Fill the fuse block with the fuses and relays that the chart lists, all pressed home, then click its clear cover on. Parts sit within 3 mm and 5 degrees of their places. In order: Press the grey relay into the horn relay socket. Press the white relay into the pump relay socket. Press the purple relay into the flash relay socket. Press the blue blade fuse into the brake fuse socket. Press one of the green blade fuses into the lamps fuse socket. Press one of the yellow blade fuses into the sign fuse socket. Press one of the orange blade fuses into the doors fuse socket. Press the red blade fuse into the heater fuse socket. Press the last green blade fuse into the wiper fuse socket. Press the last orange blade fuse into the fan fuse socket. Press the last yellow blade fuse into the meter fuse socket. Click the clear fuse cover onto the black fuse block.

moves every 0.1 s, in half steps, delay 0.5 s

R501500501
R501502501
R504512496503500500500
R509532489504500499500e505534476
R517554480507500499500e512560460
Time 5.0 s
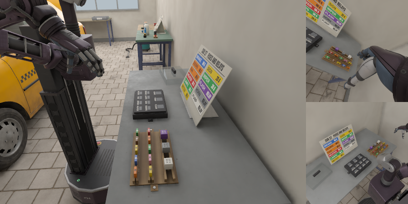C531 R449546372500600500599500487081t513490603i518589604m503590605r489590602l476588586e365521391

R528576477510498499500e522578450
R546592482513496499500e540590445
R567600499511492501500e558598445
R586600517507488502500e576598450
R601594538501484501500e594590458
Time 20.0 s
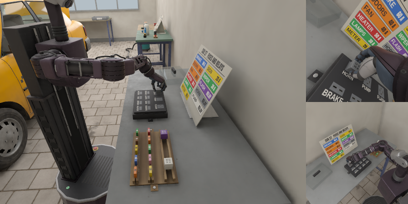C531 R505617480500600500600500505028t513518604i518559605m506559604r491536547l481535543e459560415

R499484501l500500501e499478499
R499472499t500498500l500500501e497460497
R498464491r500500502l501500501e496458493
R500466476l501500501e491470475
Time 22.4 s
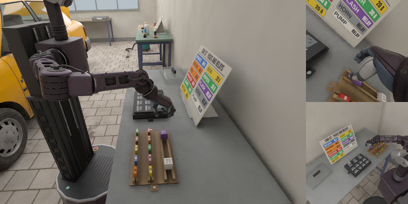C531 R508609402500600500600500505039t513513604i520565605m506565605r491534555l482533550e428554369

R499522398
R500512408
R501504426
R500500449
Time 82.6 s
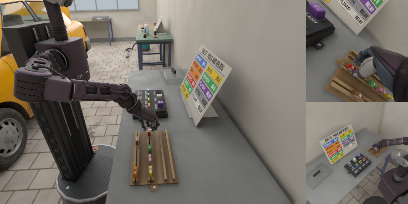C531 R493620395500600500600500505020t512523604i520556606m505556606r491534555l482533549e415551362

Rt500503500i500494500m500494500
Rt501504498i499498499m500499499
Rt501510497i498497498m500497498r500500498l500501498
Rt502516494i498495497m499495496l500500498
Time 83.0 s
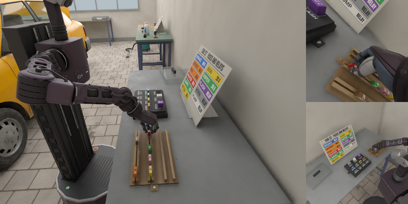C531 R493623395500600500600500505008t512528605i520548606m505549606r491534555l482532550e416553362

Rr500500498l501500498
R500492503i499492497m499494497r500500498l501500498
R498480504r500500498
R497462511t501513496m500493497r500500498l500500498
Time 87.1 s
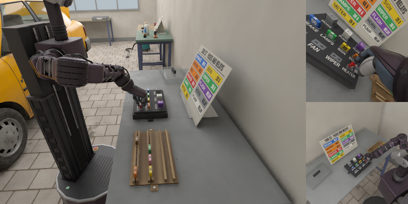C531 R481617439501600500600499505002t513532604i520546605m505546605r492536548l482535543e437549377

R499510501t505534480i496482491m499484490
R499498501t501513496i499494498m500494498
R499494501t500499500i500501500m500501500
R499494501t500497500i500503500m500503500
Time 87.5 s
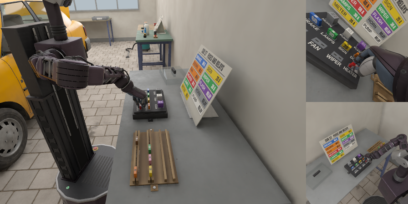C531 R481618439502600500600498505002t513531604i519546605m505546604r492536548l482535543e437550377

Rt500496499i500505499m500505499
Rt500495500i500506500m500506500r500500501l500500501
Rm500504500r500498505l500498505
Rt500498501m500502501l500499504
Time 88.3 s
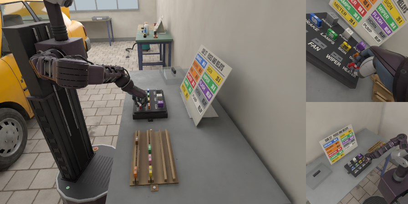C531 R481617439500600500600500505014t513525604i520552605m505553605r492536548l482535544e437549377

R500464492r500500502l500500501
R504464478l500500501
R505472461
R510484440
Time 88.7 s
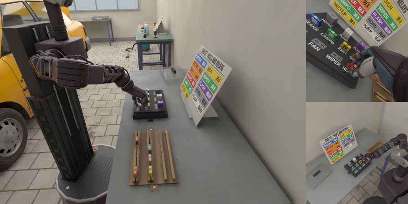C531 R481617438500600500600500505018t513524605i520555605m505554605r492534553l482533548e436548377

R512494421
R516500407e437506457
R516500399e437506463
R518502395e438506467
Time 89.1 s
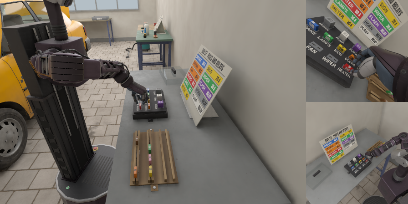C531 R481610435500600500600500505020t513523604i520556605m505555605r492534555l482533549e432544374

R517508393e446510473
R517518393e456518478
R517532393e463532480
R515536397e472536484
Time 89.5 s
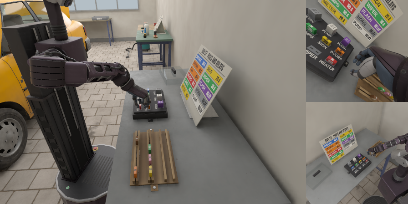C531 R484609421500600500600500505020t513523604i520556605m505555605r492534555l482533550e423544367

R516530402
R514518412
R512508427
R508500449
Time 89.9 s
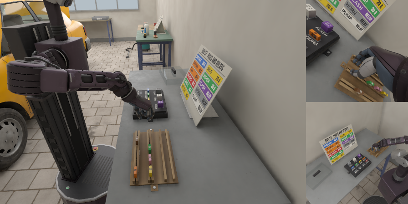C531 R489612397500600500600500505020t513523604i520556605m505555605r492534555l482533550e410548360

R506500471
R502500485
R500498494
hold
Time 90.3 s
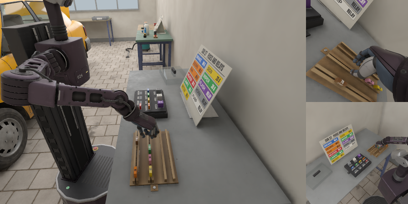C531 R492617377500600500600500504020t513523604i520556605m505555605r492534555l482533550e408552359

hold
hold
R500508500
R501518499
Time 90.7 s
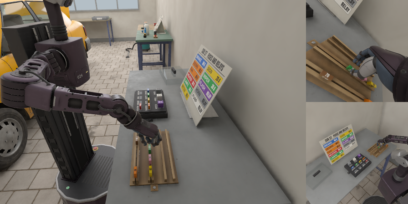C531 R494617371500600500600500505020t513523604i520556605m505555605r492534555l482533550e408553359

R500524500
R500524503t500505500i500494500m500495500
R499516501
R499508501i500494500m500495500
Rt500504500i500494500m500495500
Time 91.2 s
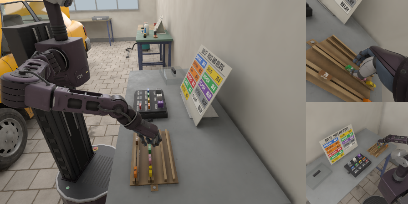C531 R494618370500600500600500504020t513523604i520556605m505555605r492534555l482533550e408554359

Rt500504500i500494500m500495500
R500498503t500504500i500494500m500495500
Rt500502499i499498499m500499499
Rt501508497i499496498m500498498
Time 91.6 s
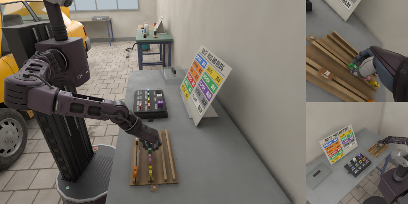C531 R494623370500600500600500505011t513527604i520551606m505551605r492534555l482533550e409555359

Rt501513495i498495497m500496497r500500498l500500498
Rt502515495i498493497m499494497l501500498
R500492503r500500497
R498482504l501501498
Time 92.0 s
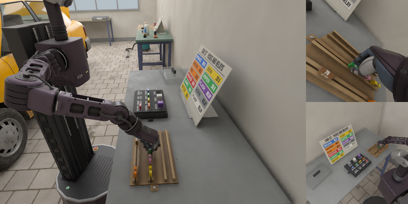C531 R494623370500600500600500505006t513528605i521547606m505548606r492534555l482533550e409555359

R498466510r500500498
R496450520r500500498l500500498e492476500
R494440538e493468501
R490436558r500500498l500500498
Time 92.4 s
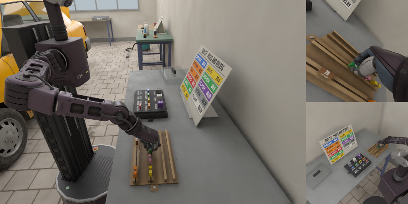C531 R494623370500600500600500504005t512530604i520547606m505548605r492534553l482533548e409555359

R488446579
R487462596r500500498l500501498
R485478605
R486490610
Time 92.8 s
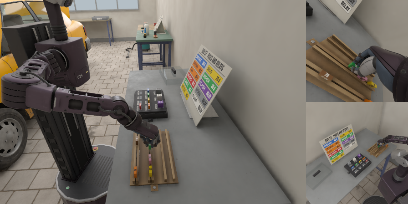C531 R494615372500600500600500504004t512530604i520547606m505548605r492534551l483533546e407551359

R485498611r499501499l500501499e542486519
R484500614e548482524
R483498612e554482530
R483498612
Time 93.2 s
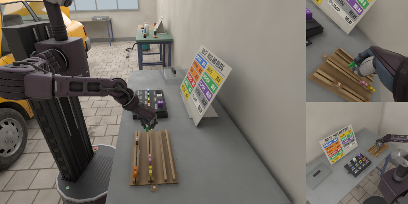C531 R491606386500600500600500504004t512530604i520547606m505548605r492534549l482533544e408547359

R483500612t501513495r500501499
R485500611
R486500610
R485500605e570488563
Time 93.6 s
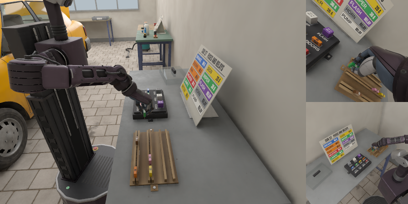C531 R488605408500600500600500505004t512530604i520547606m505548605r491534548l482535543e415544363

R485502594e562488563
R488506576e548496553
R492516553e536508540
R496528531
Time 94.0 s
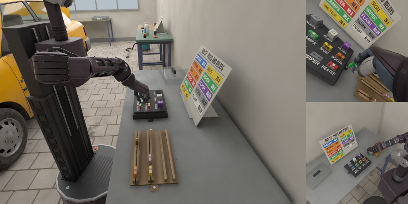C531 R484605433500600500600500504004t512530604i520547606m505548605r491535547l482535543e432542375

R496534517
R498530507
R498520504
R500510503
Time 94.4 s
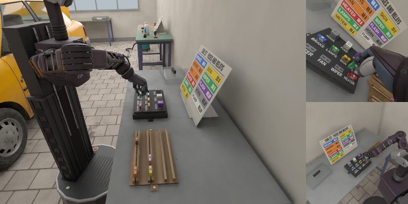C531 R481606449500600500600500505004t512530604i520547606m505548605r491535547l482535543e441540385

R499504501
hold
hold
hold
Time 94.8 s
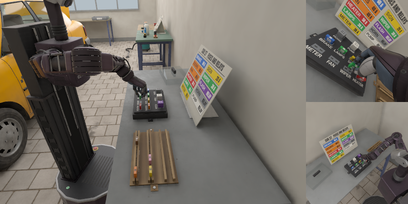C531 R480612453500600500600500504004t512530604i520547606m505548605r491535547l482535543e445545389

R500504503500502497500e503494506
R499508501500504494500e504496507
R497514503500504494500e505498506
R497516503e505500506
R499512501e503498503
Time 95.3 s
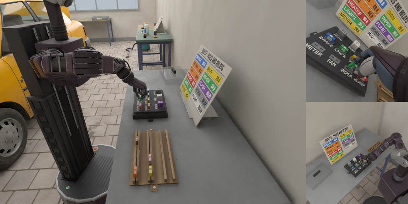C531 R480613453500600500600500505004t512530604i520547606m505548605r491535547l482535543e446546388

hold
hold
hold
Rt503523490i497487494m500489494r500501501l500500501
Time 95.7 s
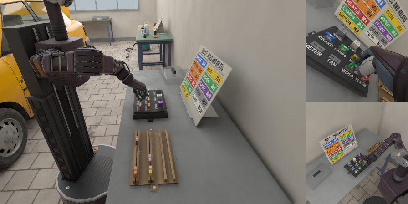C531 R480616453503600501600497502004t512530604i520547606m505547605r491535547l482535543e446545390

R497504503t506536478i496479489m499482489
R497508503t507541472i495476487m499479487
R497512503r500500499
R499518501l500500499
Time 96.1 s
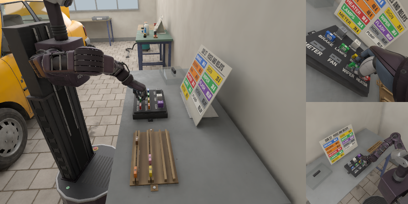C531 R480616453503600501600497502004t512530604i520547606m505547605r491535547l482535543e446545390

R497524500i494476486
R497528503
R497530503
R499530501
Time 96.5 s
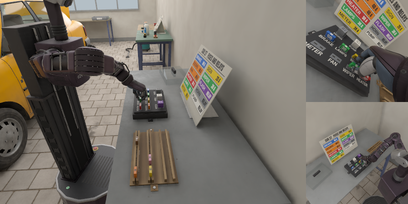C531 R480616453503600501600497502002t512532603i520546605m505547604r492536548l482535544e447545390

Rt508540472
hold
hold
R499508501t503523489i497488494m499489494
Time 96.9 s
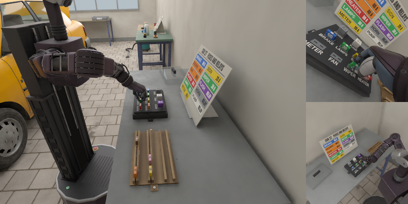C531 R480618453504600501600496502002t512532603i520546605m505547604r492536547l481535543e447547390

R499496501t499500500i500499500m500499500
R499494501t500498500i500502500m501502500
Rt500497500i500504500m501504500
R497496503t500496500i500507500m501506500r500500501l500500501
Rt501496500i500506499m500505500r500497503l501498502
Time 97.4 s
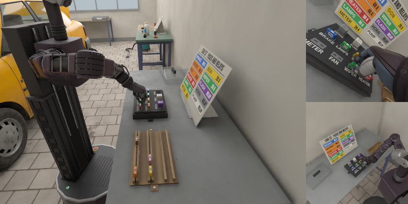C531 R480619453504600501600496502002t512532603i520546605m505547604r492536547l481535543e447547390

Ri500503500m500502501r500498505l501498504
Rt501499501r500499503l500499503
Rr500500502l500500502
R499494501t500498501i499502500m500502500r500501503l500501503
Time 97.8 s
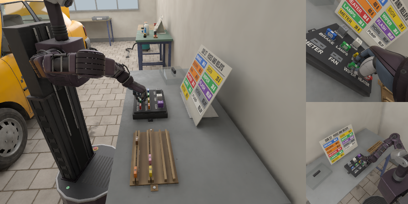C531 R480618452503600500600497502009t512528604i520549605m505550605r492536547l481535543e447547390

R499484501t500498500e496482498
R500472497i500502500r500501503e490472495
R499462490r500500502
R498462474
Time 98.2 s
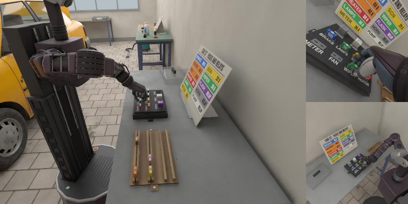C531 R480618453503600500600497502016t513525604i520554605m505553605r492534551l482533546e447547390

R498472453r500499501l500499501
R499486431
R500494414500500503500e433496432
R499498398l501500500e420498429
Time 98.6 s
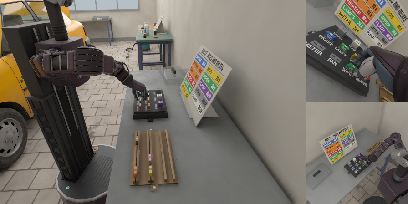C531 R480614452503600500600497502020t513523605i520556605m505555605r492535554l482534549e445542389

R500500392e414504432
R498500391500498500500
R498500391e408526443
R500500390e415536453
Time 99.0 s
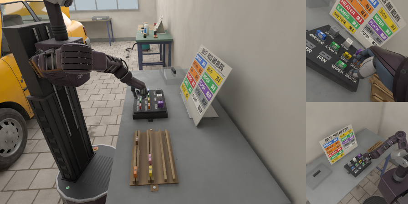C531 R480609443503600501600497502020t513523604i520556605m505555605r492534556l482533550e438540381

R500500390499500501500e418538461
R500498390e424530469
R498500391
R500502390
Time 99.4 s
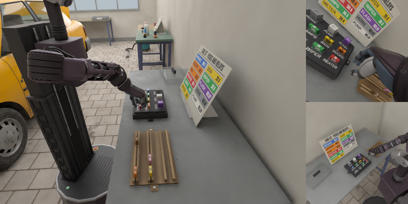C531 R481609419502600501600498503020t513523604i520556605m505555605r492534556l482533550e417542364

R500506390
R500516390499498501500
R501530391
R501536391
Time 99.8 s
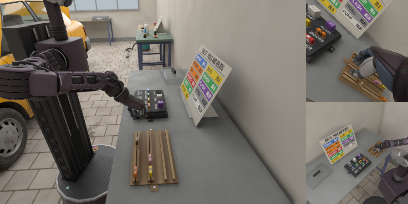C531 R481609396501600501600499503020t513523604i520556605m505555605r492534556l482533550e402549357

R500532395
R499520406497500500500
R500510422
R501502445
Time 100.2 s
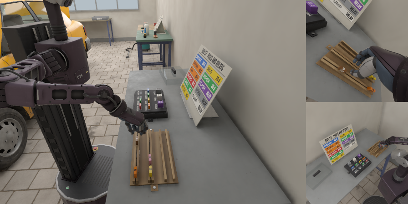C531 R482611376501600501600499504020t513523604i520556605m505555605r492534556l482533550e395552356

R500498467499498501500
R499498484
R499498493
hold
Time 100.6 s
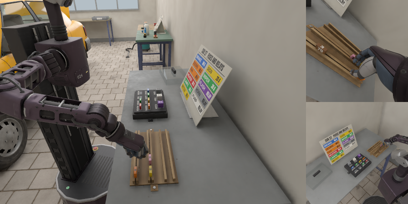C531 R482617352501600501600499504020t513523604i520556605m505555605r492534556l482533550e395556355

hold
hold
hold
R500508503
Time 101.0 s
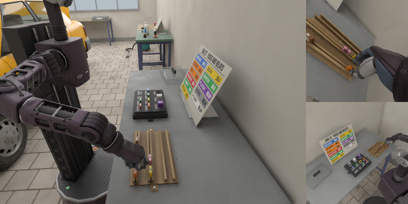C531 R483617345500600500600500505020t513523604i520556605m505555605r492534556l482533550e396557355

R500518500
R500524500
R500522503t500505500i500495500m500495500
R500516503
Rt500505500i500495500m500495500
